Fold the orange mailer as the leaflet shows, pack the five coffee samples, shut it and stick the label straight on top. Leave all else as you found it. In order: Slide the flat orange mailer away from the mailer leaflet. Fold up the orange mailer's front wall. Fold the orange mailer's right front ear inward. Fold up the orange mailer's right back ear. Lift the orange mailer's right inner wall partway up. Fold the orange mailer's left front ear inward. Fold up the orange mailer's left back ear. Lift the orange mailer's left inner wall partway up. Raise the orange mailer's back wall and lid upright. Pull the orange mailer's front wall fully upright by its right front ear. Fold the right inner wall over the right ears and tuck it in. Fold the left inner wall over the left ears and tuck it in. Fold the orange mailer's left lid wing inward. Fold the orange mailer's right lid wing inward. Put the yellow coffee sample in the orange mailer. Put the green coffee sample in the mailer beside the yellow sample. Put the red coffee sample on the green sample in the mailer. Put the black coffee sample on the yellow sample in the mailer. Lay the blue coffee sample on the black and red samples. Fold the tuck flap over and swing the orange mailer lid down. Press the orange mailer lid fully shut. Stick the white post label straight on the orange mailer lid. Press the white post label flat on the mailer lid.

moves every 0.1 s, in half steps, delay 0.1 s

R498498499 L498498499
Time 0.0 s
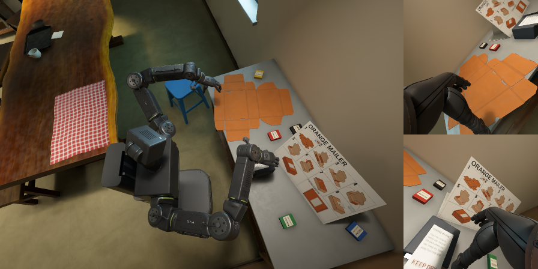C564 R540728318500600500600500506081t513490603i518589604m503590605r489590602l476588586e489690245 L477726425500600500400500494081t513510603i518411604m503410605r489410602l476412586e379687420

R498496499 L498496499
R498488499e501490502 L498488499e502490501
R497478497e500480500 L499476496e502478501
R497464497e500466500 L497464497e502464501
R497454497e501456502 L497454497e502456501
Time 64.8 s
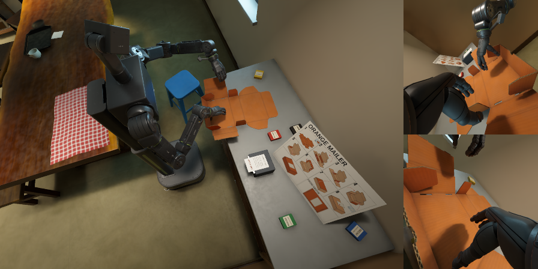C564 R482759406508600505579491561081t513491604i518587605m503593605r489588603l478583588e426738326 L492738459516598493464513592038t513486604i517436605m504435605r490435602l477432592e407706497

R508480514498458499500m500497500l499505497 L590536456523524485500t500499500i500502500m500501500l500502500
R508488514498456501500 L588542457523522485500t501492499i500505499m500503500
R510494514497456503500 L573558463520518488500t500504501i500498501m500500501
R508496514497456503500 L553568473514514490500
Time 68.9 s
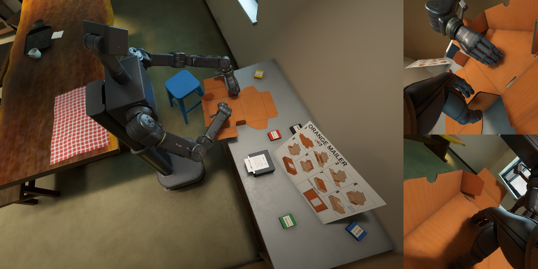C564 R489773417501600504488496599081t513490603i518589604m504590606r489591602l477587586e453726332 L511761450526597505482500598035t513484605i517437606m504436605r490436602l477434592e426710479

Rt500503501
hold
Rt500504501
Rm498502500 Lt501491500i501506500m499506500
Rt500505500 Lt501487500i501509499m499508498
Rt500504500 Lt501484498i501510498m500510497
Lt502483497i500510498m500509497
Rt500504501 Lt502483496i500510497m501509496
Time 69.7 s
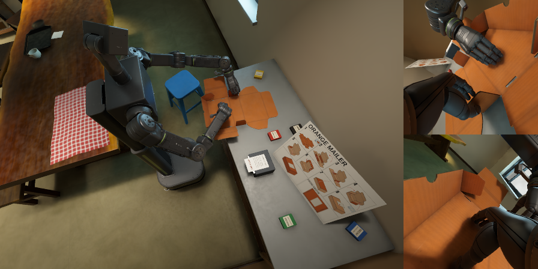C564 R489773417501600503488497599081t513490602i518589604m504590605r489591602l477587586e454726332 L511761450526597505481500598012t514471604i518446604m503445603r490436602l477434592e426710479

Rt500505501 Lt502486496i499509497m501509496
Lt502488496i499509496m501508495
Rm497502502 Lt502482491i499509496m500508495
Rm497501502 Lt502481490
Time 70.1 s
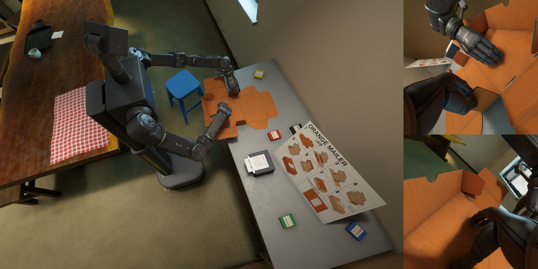C564 R489773417501600503488497599081t513490602i518589604m503590605r489591602l477587586e454726332 L511761451525597505482500598000t515462603i518452603m504451601r490436602l477434592e426710479

Lt502481490
Li500509496
Lm501508496
hold
Rm498501502
hold
L499500502
L487494499501500496500
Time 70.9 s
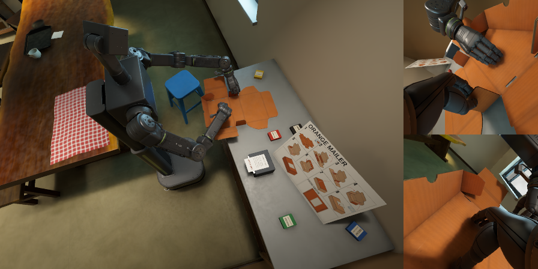C564 R488773417501600503488497599081t513490602i518589604m503590605r489591602l477587586e454726332 L511761450526597505482500598000t515462602i519452603m504451601r490436602l477434592e426710479

L475488499502500491500
L462486496503500487500
L455486496501500487500e445510540
Rm497500501 L453490495500500485500
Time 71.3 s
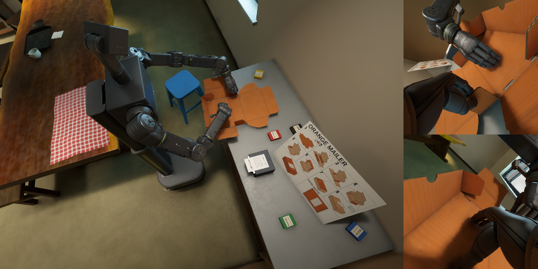C564 R489773417501600503488497599081t513490602i518589604m504590605r489591602l477587586e454726332 L506759450532594507481499598000t514462603i519452603m504451600r490436602l477434592e418712484

L452494493501500487500
L452500493501500487500
L452504493503500487500
Rm497500502 L453510495503500487500
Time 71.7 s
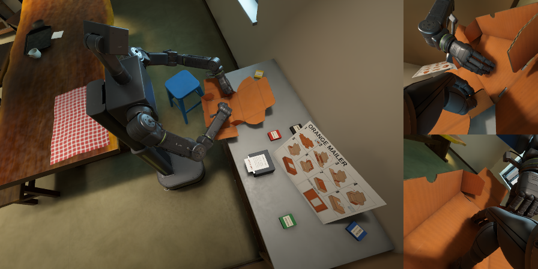C564 R489773417501600503488497599081t513490602i518589604m504590605r489591602l477587586e454726332 L499758449540591508481500598000t513462603i519452603m504452600r490436602l477434592e409714489

L453514495503500487500
L455520494501500487500
Rt499504501 L457524493501502487500
L463526496501502489500
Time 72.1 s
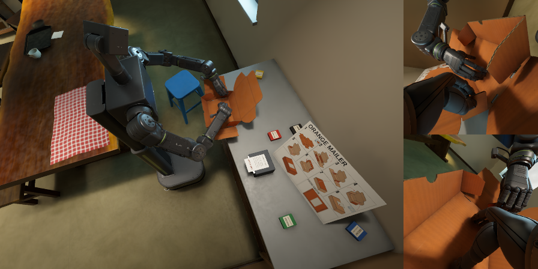C564 R488773417501600503488497599081t513490602i518589604m503590605r489591602l477587586e454726332 L492761448548587510481500598000t512462603i519452603m504452600r490436602l477434592e400715492

L470528496502500491500
L477526498500500494500
L481524499
L488518501
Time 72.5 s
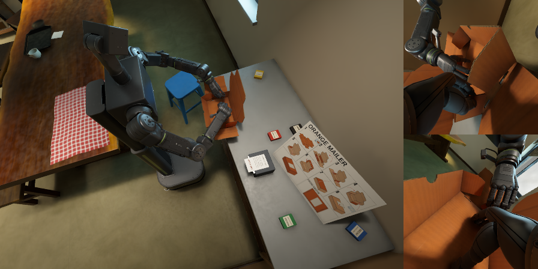C564 R488773418501600503488497599081t512490602i518589604m503590605r489591602l477587586e454726332 L488765447553584510481500598000t512462603i519452603m504452600r490436602l477434592e395717492

hold
hold
Rt500504501
hold
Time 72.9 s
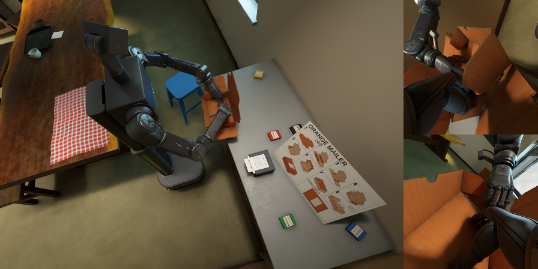C564 R488773418501600503488497599081t512490603i518589604m503590605r489591602l477587586e454726332 L487766447553584510481500598000t512462603i519452603m504452600r490436602l477434592e394717492

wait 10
Rt501504500
R500498500t500513503i500490502m500494501r500494500l500495502
R500458500t500518502i500484501m500489500r500488500l500491504
R497416497t500518502i500485501m500488500l500489505 L498504501
R494386485i500489500m500490499r500490499l499489502e537464469
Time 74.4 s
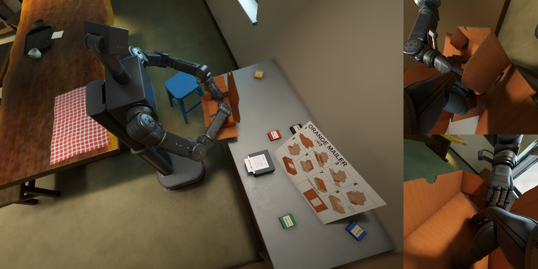C564 R489770418500600501488499599064t513503605i518577605m503582606r490582603l477578590e455724331 L487766447552585510481500598000t512462602i519452603m504452599r490436602l477434592e394717492

R484392459499500496500t500508500i500489500m500489500r500489500l499489501e535458440
R476418428500500492500t500507500i500495500m500488500r500489500l500497500e515464413
R466444401501500489500i500495500m500489500r500490500l500497499
R460460387501500487500t500501500m500495500r500495500
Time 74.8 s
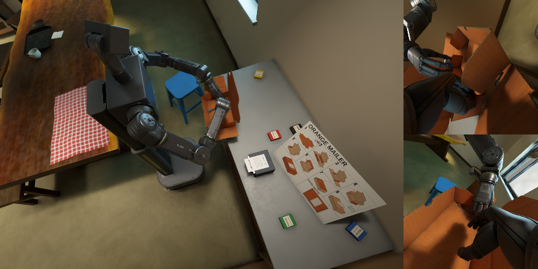C564 R486752410504600501488500599042t513513605i518566605m503569605r490569602l477568592e458719318 L487766447552585510481500598000t512462602i519452603m504452600r490436602l477434592e394717492

R459476383501500487500t500501500i500497500m500499500r500496500
R460490387501500487500t501511498i500492499m500497499
R468516409499500490500t500504499i500498500m500498500r500499500
R481546445t500499500i500501500
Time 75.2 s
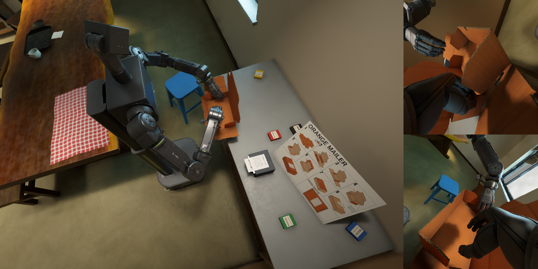C564 R480749390512599502489500599031t513519604i518560605m503564605r490564602l477566591e450714297 L487766447552585510481500598000t512462603i519452603m504452600r490436602l477434592e394717492

R491564476
R496566493
R498548499t500498500i500501500
R498526501
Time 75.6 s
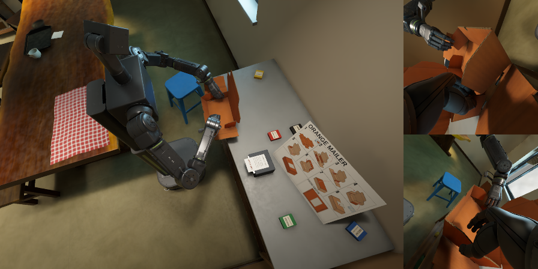C564 R479759386514599501489500599035t513516605i518563605m503564605r490564602l477566591e446715295 L487766447552585510481500598000t512462602i519452603m504452600r490436602l477434592e394717492

hold
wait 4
R498500499
R497498497
hold
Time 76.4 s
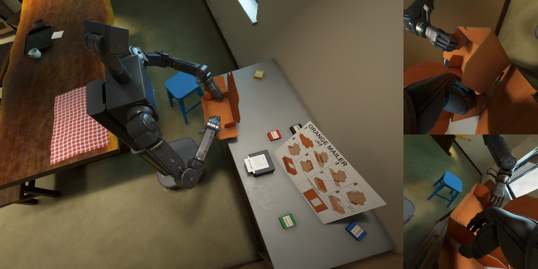C564 R478761386514599501489500599036t513515604i518563605m503564605r490564602l477566591e446716295 L487766447552585510481500598000t512462602i519452603m504452600r490436602l477434592e394717492

R497498497
hold
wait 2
Rt501510500i500495501m500495501
Rt501513500i501491499m500491498
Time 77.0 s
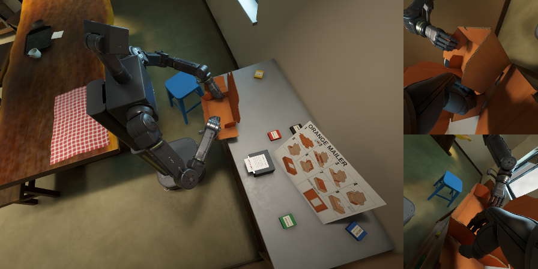C564 R478761385514599501489500599036t513515604i518563605m503564605r490564602l477566591e446715295 L487766447552585510481500598000t512462602i519452603m504452600r490436602l477434592e394717492

Rt502516498i501490498m500490497
Rt502516497i500490498m500491497
Rt502516496i500491497m500491496
Rt502514496i499491497m501491496
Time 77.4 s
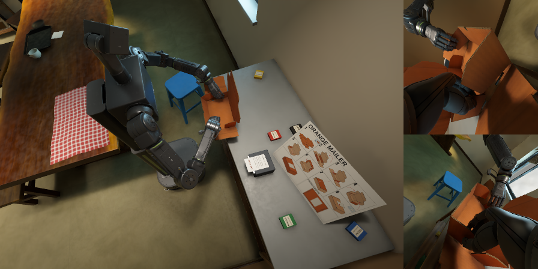C564 R478761385514599501489500599006t515533603i518551604m503552603r490564602l477566591e446715295 L487766447552585510481500598000t512462602i519452603m504452600r490436602l477434592e394717492

Rt502511497i499491496m501492495
Rt502515494i499491496m501492495
Rt501517492m500492495
Rt501519490
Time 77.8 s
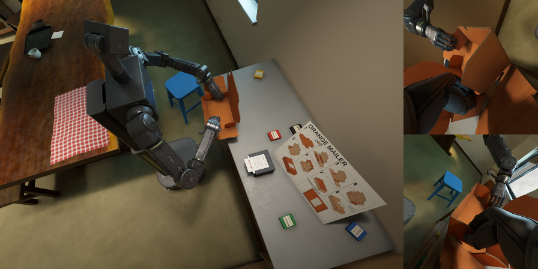C564 R478761385514599501488500599000t515538602i518548602m503548600r490564602l477566591e446715295 L487766447552585510481500598000t512462602i519452603m504452600r490436602l477434592e394717492

Rt501519490i499491496
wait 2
R500500506 L501502502
R503500512 L504502501
R514502513500498500500 L509502504501498498500
R528502511500496500500 L514504506501496496500
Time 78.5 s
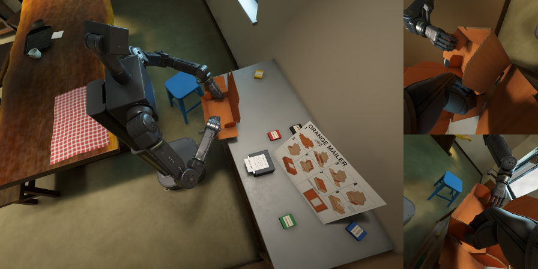C564 R479761386514599501488500599000t515538602i517548602m503549601r490564602l477566591e447716296 L487766447552585510481500598000t513462603i519452603m504452600r490436602l477434592e394717492

R542504509502494499500 L521504509502494493500
R550504509502494499500 L525504509502494493500
R557506511500494500500 L530504510502492491500
R560508512500492500500 L532504512502492491500
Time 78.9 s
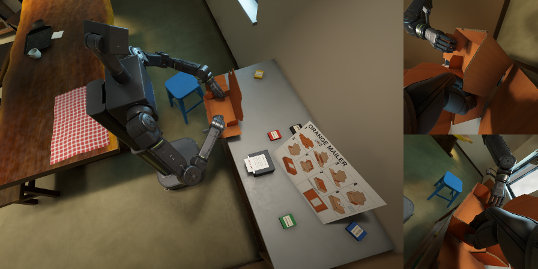C564 R486762388513599502485500599000t515538602i517548602m503549601r490564602l477566591e451716301 L491766448556582512478500598000t513462603i519451603m504452600r490436602l477434592e395718491

R562508514499492498500 L534504511502492491500
R562510514501492498500 L534504511504492493500
R562510514499492498500 L532504512504492493500
R558510513499492498500 L530504510502492493500
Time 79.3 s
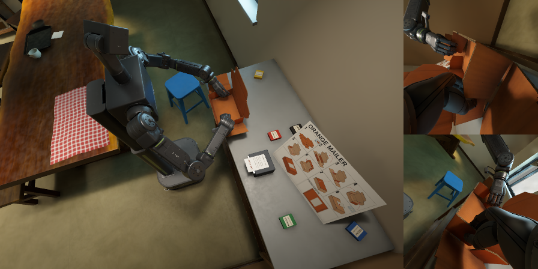C564 R497763390513599503480500598000t515538602i517548602m503549601r490564602l477566591e456716308 L497766450559579516473500596000t513462602i519451603m504452600r490436602l477434592e398719489

R551510513499494498500 L527504509502492491500
R542510509501496498500 L523504508502494491500
R526508505
hold
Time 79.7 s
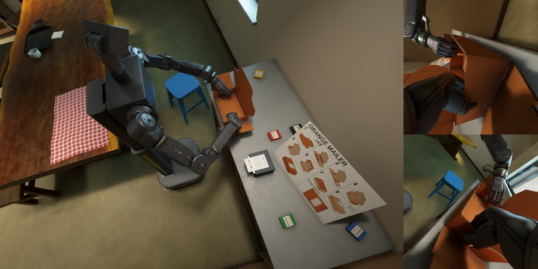C564 R506765392513599503476500597000t515538602i517548602m503548601r490564602l477566591e460715314 L502766452562576519470500595000t513462602i519451603m504452600r490436602l477434592e399720487

hold
R500502500
hold
R500502500500500500500 L501504502
L496504507501498498500
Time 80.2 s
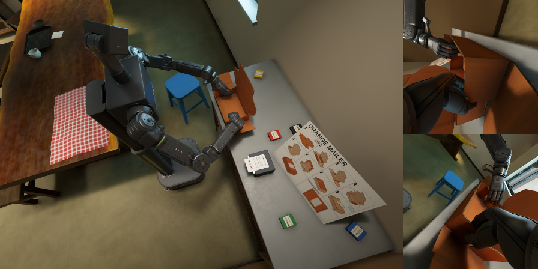C564 R507765393513599504476500597000t515538602i517548602m503548601r490564602l477566591e460715314 L502766452563575520469500595000t513462602i519451603m504452600r490436602l477434592e399720487

L490506515502498493500
L487510512508498483500
L489512505511500472500
L493512498513500463500
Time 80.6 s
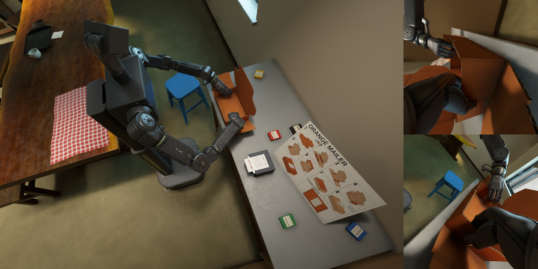C564 R507765393513599504475500597000t515538602i517548602m503548601r490564602l477566591e460715314 L501766454567571522469500595000t513462602i519452603m504452600r490436602l477434592e395721487

L495512497513500463500
L495510497509500473500
hold
hold
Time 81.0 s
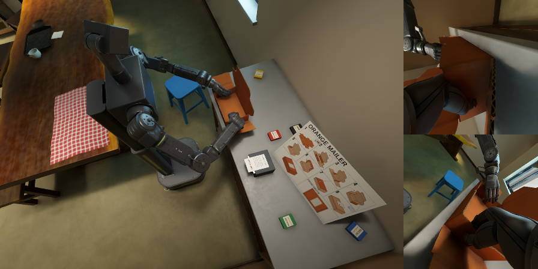C564 R507765393513599504476500597000t515538602i517548602m503548601r490564602l477566591e460715314 L500767453579556526469500595000t513462602i519452603m504452601r490436602l477434592e391723486

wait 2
Rt501510496i500495498m500496498
Rt501500500i500499500m500499500
Rt500499500i500501500m500501500r500501500l500501500
Rt500499500i500502500m500502500r500502500l500502500
Rt500499500i500502500m500503500r500503500l500503500
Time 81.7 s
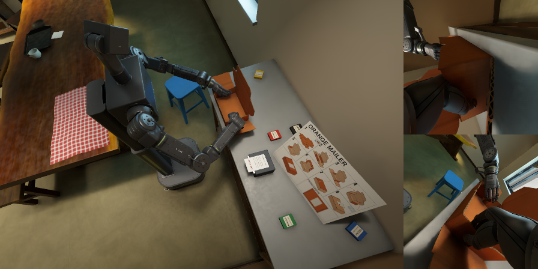C564 R507765393513599504476500597001t515536603i518550603m503550601r490565602l477567591e460715314 L501767453579556526469500595000t513462602i519452603m504452601r490436602l477434592e391723486

Rt500498500i500503500m500503500r500504500l500504500
Rt499484501i500511502m500510502r500508500l500508500
Rt498478501i500518502m500517503r500513500l501509499
Rt498477501i500519502m500518503r500512500l501508499
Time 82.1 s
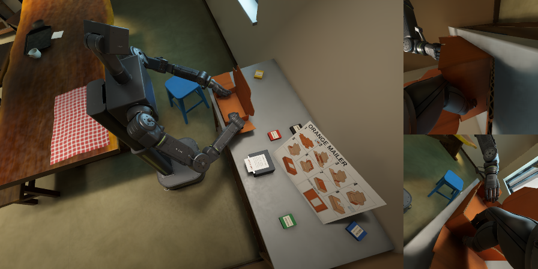C564 R507765393513599504476500597024t514524604i518560604m503560603r489574603l477575591e460715314 L501767453579556526469500595000t513462602i519452603m504452601r490436602l477434592e391723486

Ri500511501m501512502r500506500l500502499
Rt499492500i500504500m501504501r500500499l500501500
Ri500499500r500497500l499499500
Rt500498500i500499500r500496500l499500500
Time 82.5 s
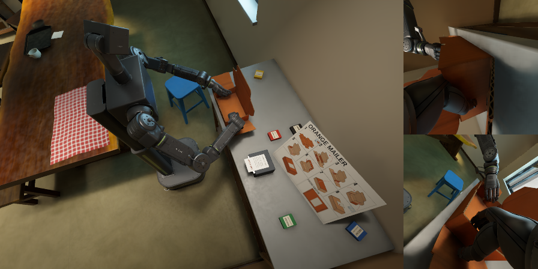C564 R507765393513599504476500597049t512509604i518571605m504571605r489578602l477577591e460715314 L500767453579556526468500595000t513462602i519452603m504452601r490436602l477434592e391723486

Rr500496500l500498501
Rr500496500l500496501
Rr500496500l500497501
Rr500496500l500499500
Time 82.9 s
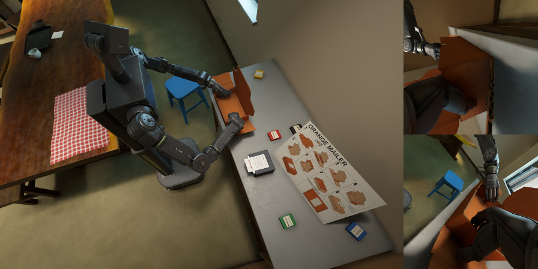C564 R507765393513599504476500597049t513509604i518570605m504570605r490574602l477574592e460715314 L500767453579556526468500595000t513462602i519452603m504452601r490436602l477434592e391723486

Rl500499500
R498486501r500499500
R498460501
R500436500
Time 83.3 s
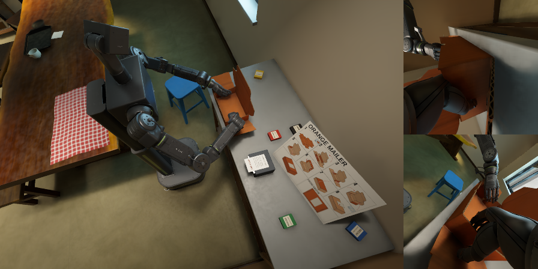C564 R507763393513599504476500597049t513508604i518570605m504570605r490571602l477573592e461715314 L500767453579556526469500595000t513462602i519452603m504452601r490436602l477434592e391723486

R501424498
R507422490506498507500
R518422474513494515500e524464481
R529428456521492523500e526452474
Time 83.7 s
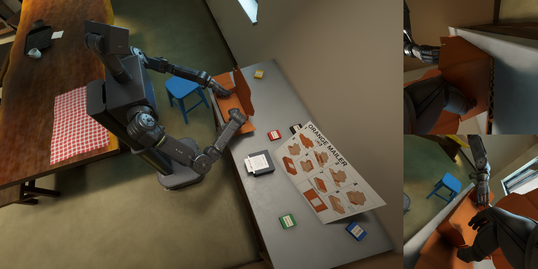C564 R508750391510599507475496597050t513508604i518570605m504570605r490571602l477573592e463710311 L500767453579556526469500595000t513462602i519452603m504452601r490436602l477434592e391723486

R539436439526494526500e524446466
R542456422531498520500e511452457
R541480403532504510500e489472447
R538504392532510502500e472490444
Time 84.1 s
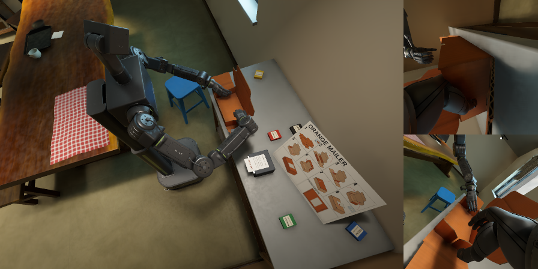C564 R515741379498597524474477594050t513508604i518570605m504570605r490571602l477573592e465702303 L501767453579556526469500595000t513462602i519452603m504452601r490436602l477434592e391723486

R532518385528514496500
R530526384527516492500
R530528384526516491500
R524524406521514492500
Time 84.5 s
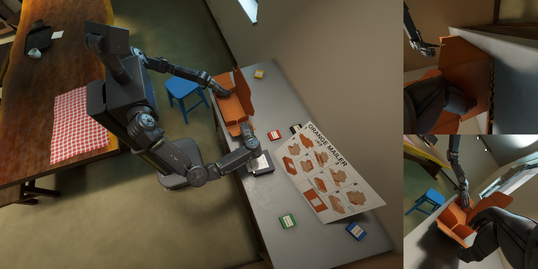C564 R521744359504591540481461590050t513508604i518570605m504570605r490571602l477573592e458703294 L501767453579556526469500595000t513462602i519452603m504452601r490436602l477434592e391723486

R513514444
hold
hold
R499498502500500500500
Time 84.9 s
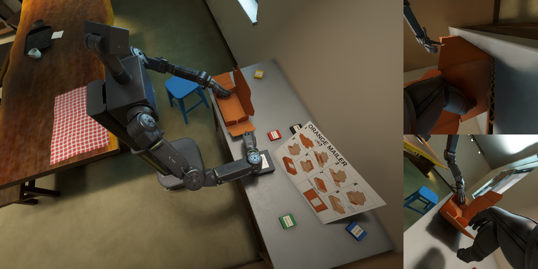C564 R523746352507589545484457589050t513508604i518570605m504570605r490571602l477573592e457704293 L501767453579556526469500595000t513462602i519452603m504452601r490436602l477434592e391723486

hold
hold
R497522505504500499500
R496544509508500500500
R495562512511498501500
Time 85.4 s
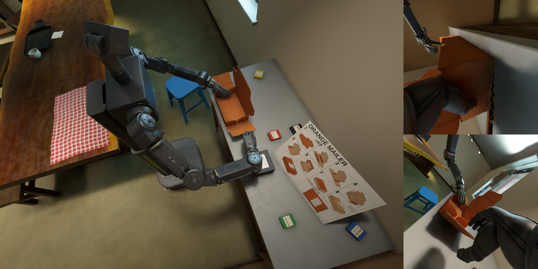C564 R523748353507588546483455588050t513508604i518570605m504570605r490571602l477573592e457706295 L501767453579556526469500595000t513462602i519452603m504452601r490436602l477434592e391723486

R496566514511498501500
R493568512509498502500
R495562512509498502500
R494542510
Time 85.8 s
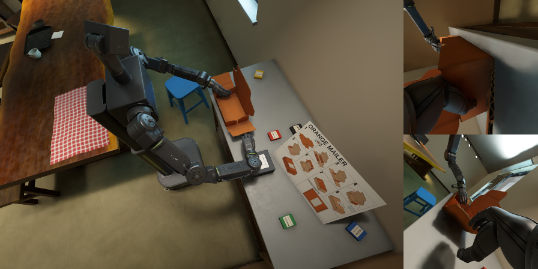C564 R522760355506585552483449584050t513508604i518570605m504570605r490571602l477573592e458711303 L501767453579556526469500595000t513462602i519452603m504452601r490436602l477434592e391723486

R496518509
R494494516
R489478528
R487470537498498501500e493494483
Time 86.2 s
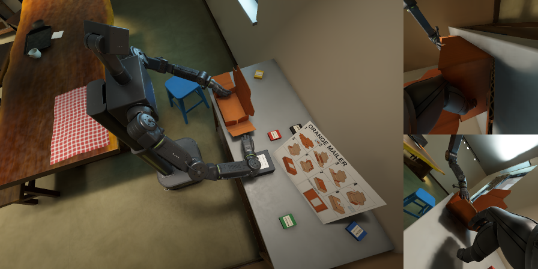C564 R522763357505584554483448583050t513508604i518570605m504570605r490571602l477573592e458712304 L501767453579556526469500595000t513462602i519452603m504452601r490436602l477434592e391723486

R487468541496498501500
R487466543497496503500
R488468545499494504500
R488468545500492506500
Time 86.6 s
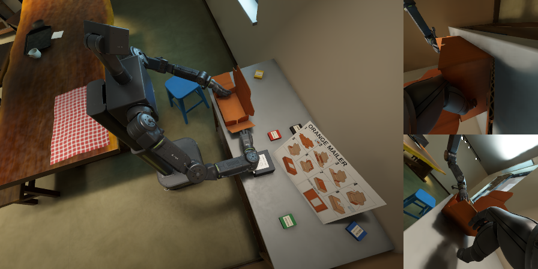C564 R520757364503585552482449584049t513508604i518570605m504570605r490571602l477573592e458711302 L501767453579556526469500595000t513462602i519452603m504452601r490436602l477434592e391723486

R488470545498490507500
R486470547494490508500
R487474551491490507500m499501501
R486476554487490506500
